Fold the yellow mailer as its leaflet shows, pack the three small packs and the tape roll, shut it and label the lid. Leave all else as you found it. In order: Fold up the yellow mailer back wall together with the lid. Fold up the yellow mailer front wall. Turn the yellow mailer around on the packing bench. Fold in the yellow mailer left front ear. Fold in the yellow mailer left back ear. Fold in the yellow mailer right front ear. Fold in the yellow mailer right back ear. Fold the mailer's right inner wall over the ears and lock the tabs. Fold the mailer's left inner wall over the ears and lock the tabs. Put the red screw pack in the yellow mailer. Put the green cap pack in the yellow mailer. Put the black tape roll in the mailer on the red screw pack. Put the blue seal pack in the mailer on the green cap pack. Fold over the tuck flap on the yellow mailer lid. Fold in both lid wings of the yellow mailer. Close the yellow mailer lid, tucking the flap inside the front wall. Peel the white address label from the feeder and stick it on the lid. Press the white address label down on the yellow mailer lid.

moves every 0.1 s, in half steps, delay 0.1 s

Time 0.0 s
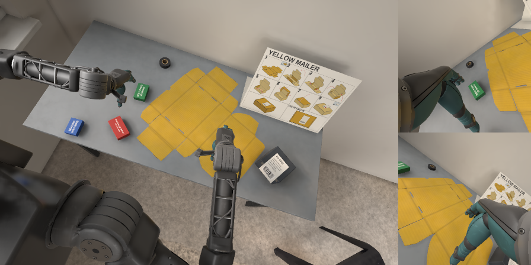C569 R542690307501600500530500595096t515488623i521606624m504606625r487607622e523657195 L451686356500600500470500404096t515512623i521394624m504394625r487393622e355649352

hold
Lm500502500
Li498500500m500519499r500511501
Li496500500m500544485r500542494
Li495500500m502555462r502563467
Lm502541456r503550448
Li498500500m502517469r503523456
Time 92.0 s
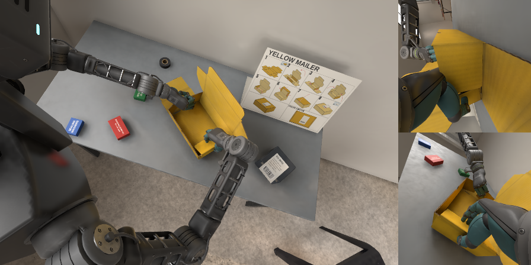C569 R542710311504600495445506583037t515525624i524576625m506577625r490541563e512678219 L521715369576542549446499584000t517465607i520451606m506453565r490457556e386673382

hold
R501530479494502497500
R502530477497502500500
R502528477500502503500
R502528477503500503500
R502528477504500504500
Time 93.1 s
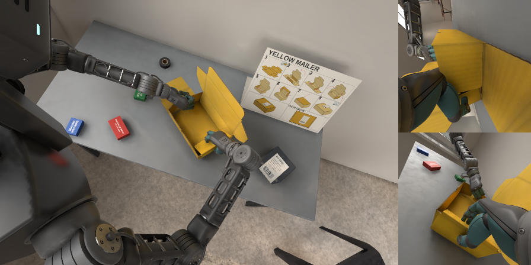C569 R543711310496599510445490583037t515526624i524577626m506579625r490541563e509680215 L521715369576542549446499584000t517465607i520451606m506453565r490457556e386673382

hold
hold
R494502492500500500500m500492499 L494504492500500500500
hold
hold
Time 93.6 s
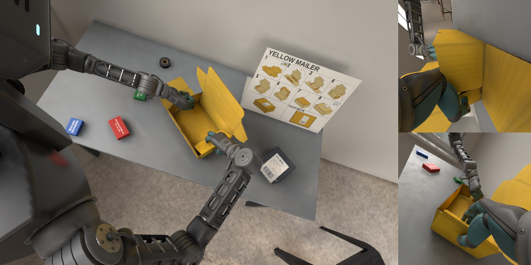C569 R542711309494599513446486583035t515526624i524575626m506576625r490541563e508680215 L520715368574547548447498584000t517465607i520451606m506453564r490457556e387671384

Rt500503499i500495499m500495499
R501502499t500504499
Rm500497500
R501506496 L501508501
R503512494499502501500m500497500 L499518501505498486500
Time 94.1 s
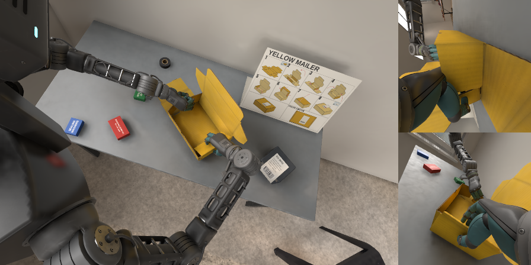C569 R542711309494599512445487583032t515526623i524573625m506573625r490541563e509680215 L520715368576544548447499585000t517465607i520451606m506453564r490457556e386672383

R505518491 L494524500506498481500
R504516490503502506500 L493526499508498486500
R504514490506502505500m500496499
Ri499496500
Rm499495499 Li504517487m500502499
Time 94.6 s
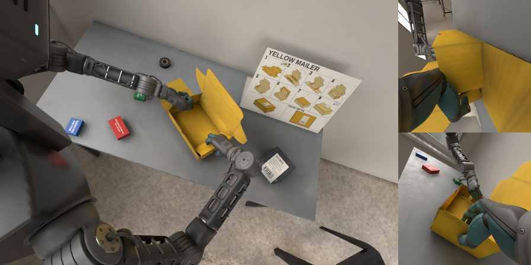C569 R543713309490598516447482583031t515528623i524573625m507574625r490541563e507680214 L520715368577541549446501584000t518465607i520451606m506453564r490457556e385674381

Ri499495500
Rt501501500
hold
R500510492496500499500
R500510492493500496500
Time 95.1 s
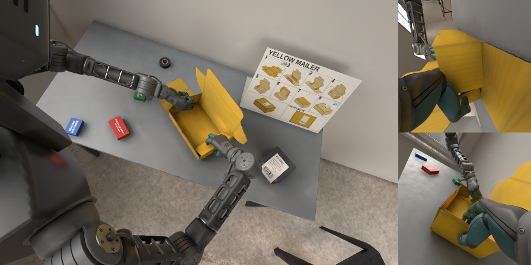C569 R543713309490598515447482583031t516528623i524573625m506574625r490541563e508680214 L520715368577541549446500584000t518465607i520451606m506454564r490457556e385674381

R500512492491502495500
R497514492490502493500t500501500
R497514492488500495500m500495499
R498516490487500493500
R497516489487500493500
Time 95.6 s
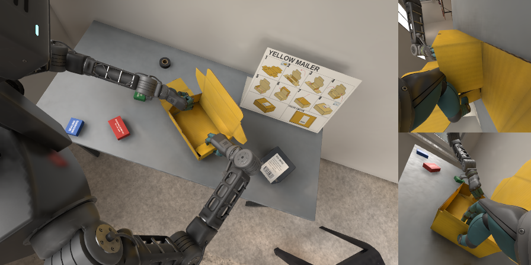C569 R543713309494599509446489583031t516528623i524573625m506574625r490541563e509680215 L520715368577541549446500584000t518465607i520451605m506454564r490457556e384674381

R497518489488500492500
R495520487487500493500
R497520486487500493500m500496500
Rm500495500
hold
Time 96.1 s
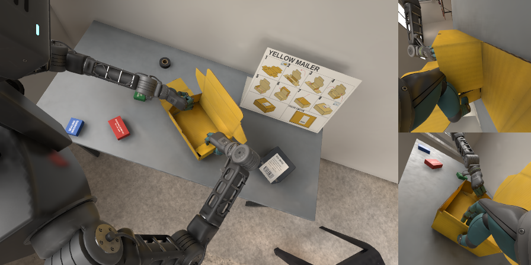C569 R542712309499600503445496584031t516527623i524572625m506574624r490541563e510679216 L520715368577541549446500584000t518465607i520451605m506454564r490457556e384674381

hold
R498522485496502499500
hold
R499520483497500500500
hold
hold
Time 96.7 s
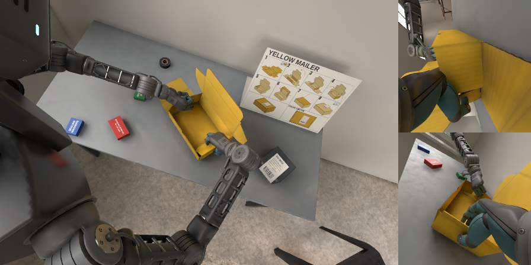C569 R543712309498600505446495584031t516528623i524572625m506574625r490541563e510679215 L520715368577541549446500584000t518465607i520451605m506454564r490457556e384674381

R498520485496500499500
hold
hold
R495522487481500491500
R494526489470502483500
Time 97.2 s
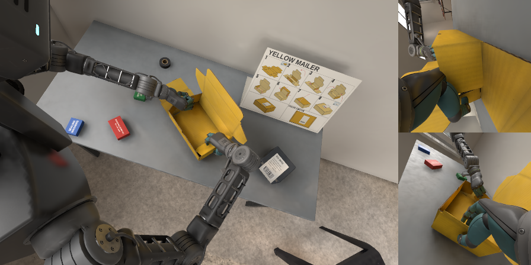C569 R542713309499600503445497584031t516528623i524572625m506574625r490541563e510679216 L520715368577541549446500584000t518465607i520451605m506454564r490457556e384674381

R494530492467502480500
R494536489468500481500
R497544486473500486500
R497548483475500488500
R499548480
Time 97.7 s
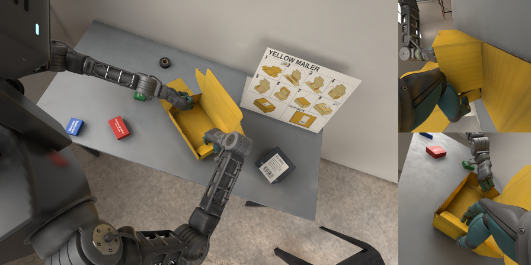C569 R542714311512598484446520582037t516521624i524573625m506573623r490541563e513677221 L519715368577542549446500584000t518465607i520451605m506454564r490457556e384674381

hold
R502540472490502496500
R502540472
hold
R502536472m500497502 L495526493
R502524474499500504500t499506499i500498499m500499502r500500501
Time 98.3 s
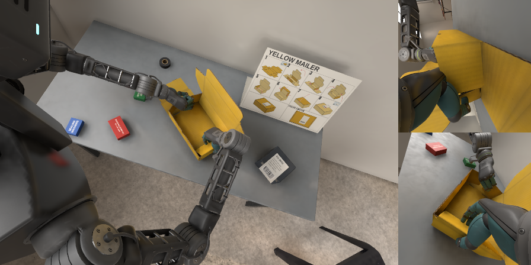C569 R541714311513598483447521582038t516520624i524573625m507573622r490541563e513677221 L519715368577542549446500584000t518465607i520451605m506454564r490457556e384674381

R502508474507500510500t499500500i500501500m500502503r500500502
R500494476515502514500t499496500i500503500m500504503r500499503
R499486480519500515500i500502500
R502490483525500517500i499501500
R505500483526500519500 L494526495505498488500
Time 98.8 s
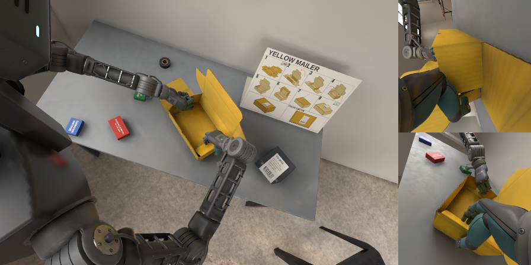C569 R542712309502600497446504584046t515518624i524578625m506579626r490540566e511678216 L520715368577542549446500584000t518465607i520451605m506454564r490457556e385674381

R502506486517500511500 L493524493503498494500
R498504490507500504500i500498500 L493524493497500500500
R497502494m500497499 L493522496496500504500
L491518498495498506500
Ri500497500 L494514497495498509500
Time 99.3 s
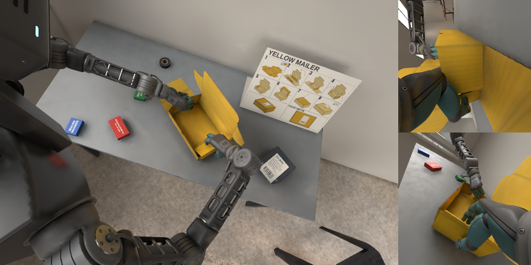C569 R542712308495600508446490584047t515517624i523579626m506579625r490540566e509679214 L519716368574548547446501584000t518465607i520451606m506454563r490457556e386670384

Rm500497500 L494512500492498512500
L494508503491498513500
L493508505492498514500
Ri500497499 L495508506495498512500
L496508504
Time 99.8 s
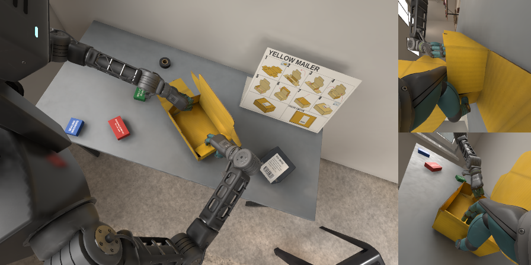C569 R542712307495600508446491584046t515517624i523578626m506578626r490540566e509679214 L518717367568559543446501584000t518465607i520451606m506455563r490457556e390665389

Rm500497499 L496508504499498501500
hold
hold
R498506496497500500500t500501500i500499500
R498510493496500499500t501506499i500498500m500497499r500501499
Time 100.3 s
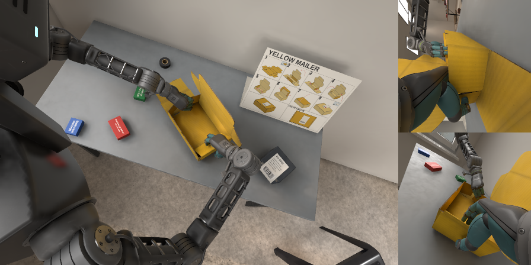C569 R542712307495600508446491584045t515517624i524577625m506577625r490540566e509679214 L518717367568560543446502584000t517465607i520451606m506455563r490457556e389665389

R500514492494500497500t501508499i500497500m500496499r500500497
R498514490496500496500t500499500i500499500m500499500r500500501
R498512490
R498510490497500500500r500500503
hold
